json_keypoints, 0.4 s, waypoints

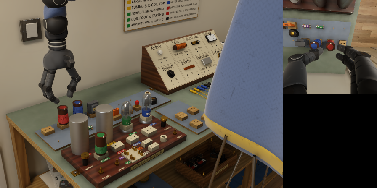R 773 163 144, -2 0 -100, 0 100 0, 40, tips 0 -32 176, 15 31 178, -15 31 178. Base. Camera -166 665 670, 65 -62 -44, -68 -73 4
{"arm": {"points": [775.8, 163.3, 263.8, 773.3, 133.3, 143.8, 773.2, 193.6, 143.9], "thumb": [0.0, -32.1, 176.4], "index": [15.2, 30.6, 177.9], "middle": [-15.2, 30.7, 178.0]}, "base": [0.0, 0.0, 0.000]}

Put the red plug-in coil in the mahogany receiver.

{"arm": {"points": [775.5, 163.9, 216.0, 774.3, 134.4, 95.9, 774.1, 194.3, 96.1], "thumb": [0.0, -31.7, 176.7], "index": [15.2, 30.2, 177.8], "middle": [-15.2, 30.8, 177.9]}}
